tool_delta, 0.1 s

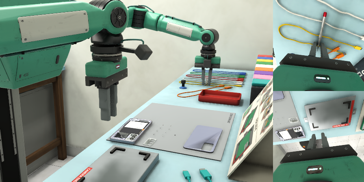R -62 224 640, 0 100 0, -37 0 -93, 20. L 322 327 1355, 0 100 0, 97 0 -26, 15. Base. Camera 337, 0 26 97, 100 0 0

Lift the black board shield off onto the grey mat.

R500500500 L499499491500500503500 B500500500
